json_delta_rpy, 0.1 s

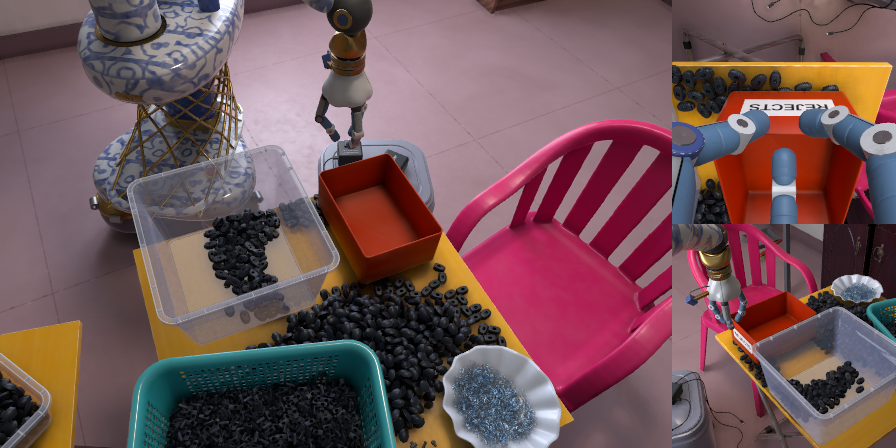R 332 528 149, 7 4 -100, -1 100 4, 24, tips 0 -20 146, 17 10 147, -18 10 147. Camera 1085 567 827, -62 -4 -79, -11 99 4

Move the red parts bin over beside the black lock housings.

{"arm": {"position": {"x": 0.0, "y": 0.0, "z": -1.4}}}
